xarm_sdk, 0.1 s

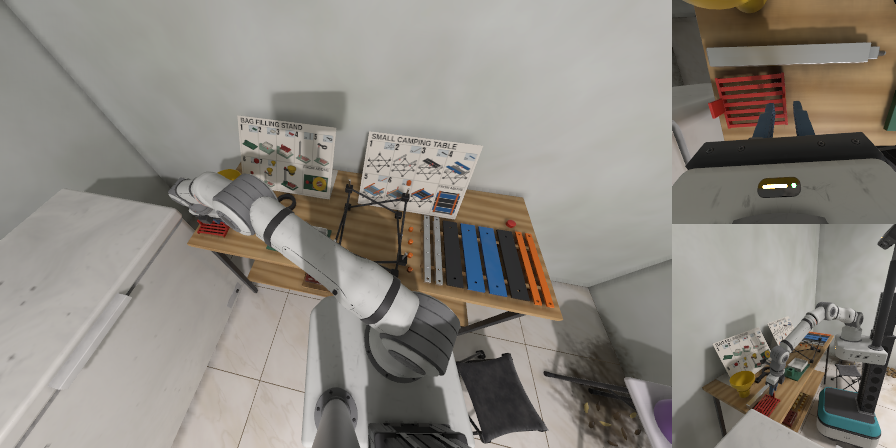R 491 604 59, 20 -2 -98, -14 -99 0, 26. Base. Camera -5 151 790, 55 0 -83, 1 -100 0
arm.set_servo_cartesian([490.9, 604.0, 59.5, -179.8, -11.5, -7.9])
arm.set_gripper_position(201)
base.move(0.0, 0.0, 0.0)

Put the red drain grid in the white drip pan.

arm.set_servo_cartesian([493.3, 603.3, 43.9, -179.8, -11.5, -7.9])
base.move(0.1, 0.0, 0.0)
